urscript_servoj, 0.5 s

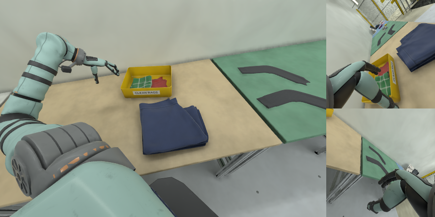R joints 28 78 -9 137 85 -85 69, 426 -263 203, 14 3 -99, 96 25 14, 50, tips 13 8 105, 18 71 106, 3 70 105. L joints -32 64 63 100 133 -101 -7, 264 590 209, 8 -2 -100, -93 35 -9, 81, tips 13 11 103, 18 -87 105, 3 -89 106. Torso joints 267. Base. Head 43 46. Camera 101 56 540, 44 47 -76, 68 -73 -7
servoj([0.4867, 1.3677, -0.1656, 2.3830, 1.4910, -1.4893, 1.2095]) # right
rq_move(98) # right
set_thumb([0.013, 0.008, 0.105]) # right
set_index([0.018, 0.071, 0.106]) # right
set_middle([0.003, 0.070, 0.105]) # right
servoj([-0.5564, 1.1130, 1.0983, 1.7409, 2.3219, -1.7593, -0.1194]) # left
rq_move(0) # left
set_thumb([0.013, 0.011, 0.103]) # left
set_index([0.018, -0.087, 0.105]) # left
set_middle([0.003, -0.089, 0.106]) # left
set_torso([0.267])
set_base([0.000, 0.000, 0.0000])
set_head([0.7491, 0.7980])

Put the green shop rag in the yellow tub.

servoj([0.4864, 1.3656, -0.1679, 2.3823, 1.4879, -1.4896, 1.2092]) # right
rq_move(99) # right
set_index([0.018, 0.070, 0.106]) # right
servoj([-0.7163, 0.8963, 1.3082, 1.8756, 2.3148, -1.7666, -0.0521]) # left
set_thumb([0.013, 0.011, 0.104]) # left
set_index([0.018, -0.089, 0.105]) # left
set_middle([0.003, -0.089, 0.105]) # left
set_base([0.000, 0.000, -0.0002])
set_head([0.7469, 0.7980])
